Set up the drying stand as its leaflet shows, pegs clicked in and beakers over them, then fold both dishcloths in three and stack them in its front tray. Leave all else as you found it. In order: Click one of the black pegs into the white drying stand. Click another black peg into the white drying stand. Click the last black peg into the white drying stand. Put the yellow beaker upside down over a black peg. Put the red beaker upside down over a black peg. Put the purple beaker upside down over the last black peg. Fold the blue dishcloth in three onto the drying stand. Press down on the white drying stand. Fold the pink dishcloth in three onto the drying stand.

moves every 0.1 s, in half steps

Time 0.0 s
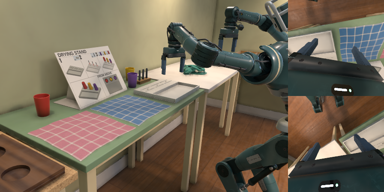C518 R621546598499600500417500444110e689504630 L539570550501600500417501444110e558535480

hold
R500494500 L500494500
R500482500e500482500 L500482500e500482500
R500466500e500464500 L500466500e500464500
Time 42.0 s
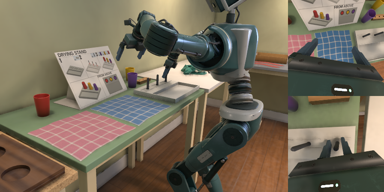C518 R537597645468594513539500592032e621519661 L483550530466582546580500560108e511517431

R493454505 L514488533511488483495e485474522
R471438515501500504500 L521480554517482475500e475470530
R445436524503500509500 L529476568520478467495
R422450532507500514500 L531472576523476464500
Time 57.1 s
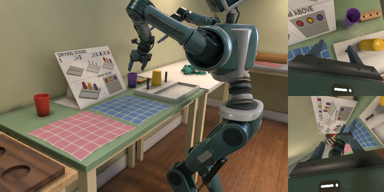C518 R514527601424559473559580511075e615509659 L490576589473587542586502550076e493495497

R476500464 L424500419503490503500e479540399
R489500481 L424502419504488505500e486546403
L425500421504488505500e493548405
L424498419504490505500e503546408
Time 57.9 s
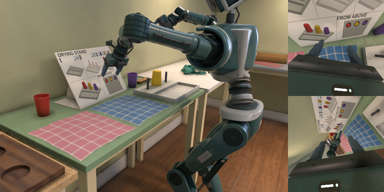C518 R510527595424559473558580510075e609507657 L458576554463582543578502563076e493513457

L424500417504488505500
L424498419504490505500
L426500418503490503500
L427500420503490503500
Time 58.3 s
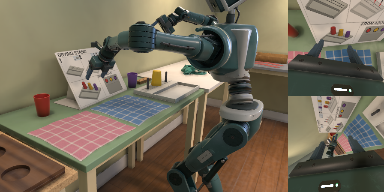C518 R510527595424559473558580511075e609507657 L442576537456579543572503569076e498519446

L425500421504490505500
L424498419506490504500e515508478
L426498418506488504500
L426498418504488505500
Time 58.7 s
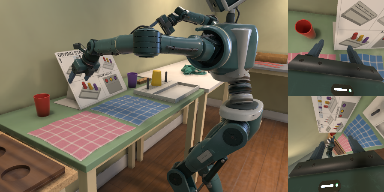C518 R510527595424559473558580511075e609507657 L423575517451576542566501575076e502522440

L427502420503490503500
L423504421504490505500
L421508426504488505508
L424524447504488505500
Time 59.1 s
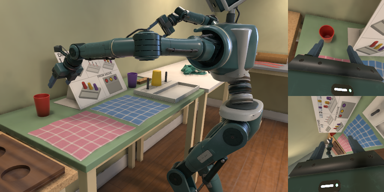C518 R510527595424559473558580511075e609507657 L407576500445573540560501580081e501524441

L430538470504490505507
L449540493503492503500
L469536507503494501500
L486520509501496502500
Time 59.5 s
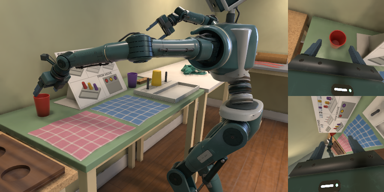C518 R510527595424559473559580511075e609507657 L395584497441571539555499584088e495527449

hold
L501500502
hold
L497504503
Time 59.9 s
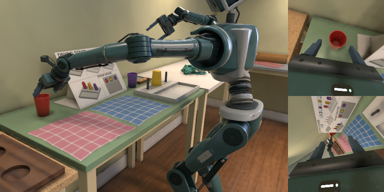C518 R510527595424559473558580511075e609507657 L395585498441571538554500584088e495528450

L488516513
L476532523
L464546530
L458552530
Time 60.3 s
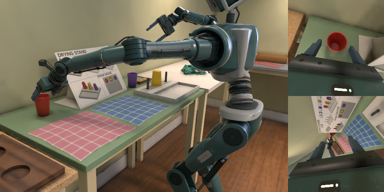C518 R510527595424559473559580511075e609507657 L390591502441571538554500584088e491532458

L464546524
L474534516
L486518507
hold
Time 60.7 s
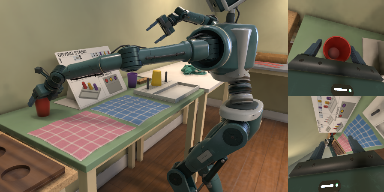C518 R510527595424559473559580511075e609507657 L384599506441571539555500584088e487540470

L500500500
L501498502500500500460
L500498500500500500460
L500500500500500500460
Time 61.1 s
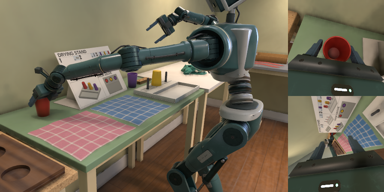C518 R510527595424559473558580511075e609507657 L384599506441571539554500584078e487540470

L500500500500500500460
L500500500500500500460
L500500500500500500490
L500500500500500500490
L500500500500500500490
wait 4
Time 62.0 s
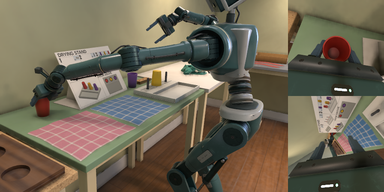C518 R510527595424559473559580511075e609507657 L384599506441571539554500584066e487540470

L502474499
L509450501501498496500
L543446502504494482500e510438452
L582460503509490467500e522428437
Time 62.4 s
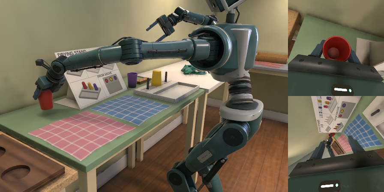C518 R510527595424559473559580510075e609507657 L390590506446575538551494586066e488532465

L605472507510486458500e528442435
L610476518510484452500e525460451
L606476536512484449500e518466472
L601470551512484451500
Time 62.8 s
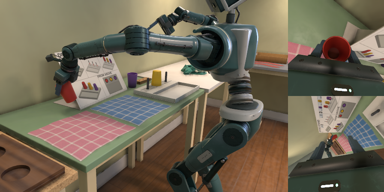C518 R510527595424559473558580511075e609507657 L413584512469586540535471589066e493521453

L596468561512484451500
L592468567512484451500
L590466572512484451500
L588462575510484452500
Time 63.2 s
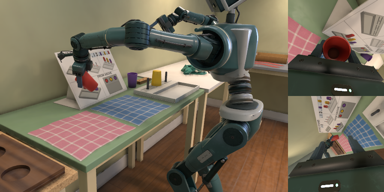C518 R510527595424559473559580511075e609507657 L433577525495589545510456589066e494517454

L585460576511486454500
L585460578513486453500e492484524
L585462576513484453500
L584460574511484454500
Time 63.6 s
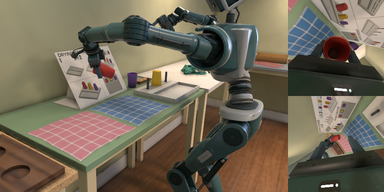C518 R510527595424559473558580511075e609507657 L451568542519583553483450585066e492514459

L584460574511486454500
L582458575513486453500
L582458575513484453500
L580458575512484455500e495496517
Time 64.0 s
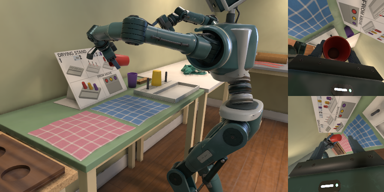C518 R510527595424559473559580511075e609507657 L469559558539568562456454577066e491514462

L579456574512486455500e494496519
L578456574512486455500e494498519
L578456574513484453500
L576456575513484453500
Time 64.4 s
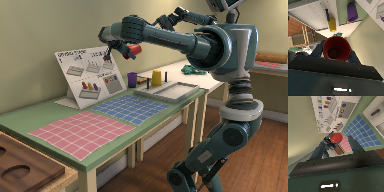C518 R510527595424559473559580511075e609507657 L486549574551546572434468568066e490513466

L571458572512484457500
L563462569511486460500
L547470555508490468500
L533480539505492479500
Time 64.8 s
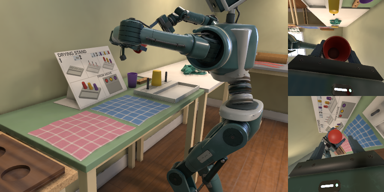C518 R510527595424559473559580511075e609507657 L498542588554528579421484559066e488516472

L516488520505496490500
hold
hold
L500500500
R497502499
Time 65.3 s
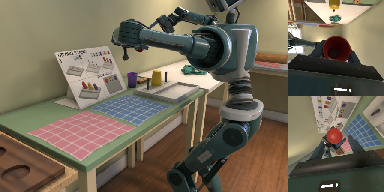C518 R510527595424559473559580511075e609507657 L499541589554525580420485558066e487517473

R482508498
R464518496
R452528490
R448532487
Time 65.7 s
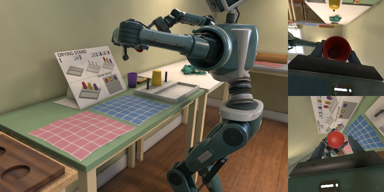C518 R503531594424559473559580511075e603508656 L499541589554525580420485558066e487517473

R459530487
R471522491
R486512497
hold
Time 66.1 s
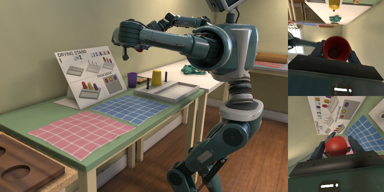C518 R497536591424559472559580511075e597510654 L499541589554525580420485558066e487517473

R500500500
R500498500500502500460
R500500500500500500460
R500500500500500500460
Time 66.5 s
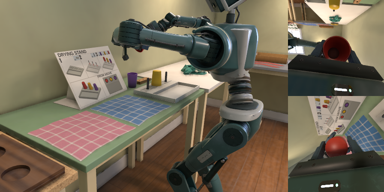C518 R496536591424559473559580510064e597509654 L499541589554525580420485558066e487517473

R500500500500500500460
R500498500500500500490
R500498500500500500490
R500498500500500500490
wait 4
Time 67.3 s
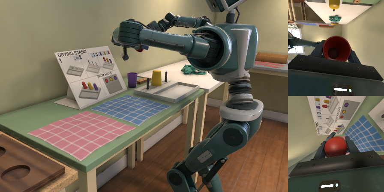C518 R497536591424559473559580511058e597509654 L499541589554525580420485558066e487517473

L500502500500500500522
hold
hold
hold
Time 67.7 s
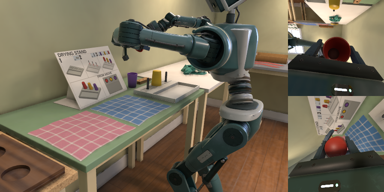C518 R496536591424559473559580511058e597509654 L499541589554525580420485558088e487517473

hold
hold
R507496508500498500500 L492500488
R520490520504496499500 L478502468
R525498523514486497500 L465506449498502507500
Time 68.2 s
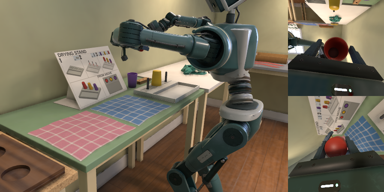C518 R498535594425560472559580512058e599510655 L497541586554525580420485558088e488518470

R519522512527474497500e511496502 L456510437498506518500
R511542502534468494500 L458512443497512529500
R508548497538466493500 L473516459498518541500
R508550497538464493500 L484516472496520548500
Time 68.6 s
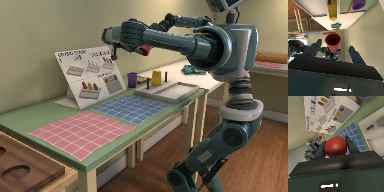C518 R502542595433569472556571543058e599509655 L489544574554537576430470565088e490516464

R508548497538462495500 L488514479497520550500e505470502
R506548498538464495500 L489512481497520550500
R506550500538464495500 L491514482497522550500
R506550500538464493500 L490514484497520550500
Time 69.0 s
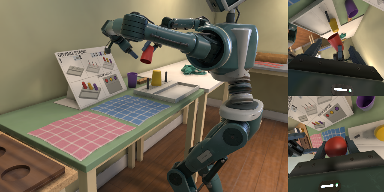C518 R503553595443579477541552575058e594510653 L487547570547558567457449575088e491511464

R506548500538464493500 L490512484497520550500
R504546501538464495500 L488510483497520550500
R503546503538464495500 L488510483497520550500
R503546503536466494500 L488510483497520550500
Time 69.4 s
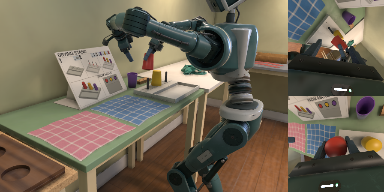C518 R504563595452587487520525595058e588510650 L484550566532574559490441580088e492507463

R503544503536466494500 L488510483497520550500
R503536503530472496500e479490484 L486510486497520550500
R501526504522480496500 L486508486497520550500
R501514502515486499500 L486506486497520550500e512482487
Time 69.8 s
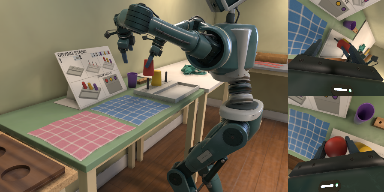C518 R504571596457590497500503600058e583509647 L481552563510584554525445580088e495504460

R501506502 L486506486497520550500e514484485
L486506486497520550500e513490483
L486506486496520548500e510494481
L486504486496520548500e510496481
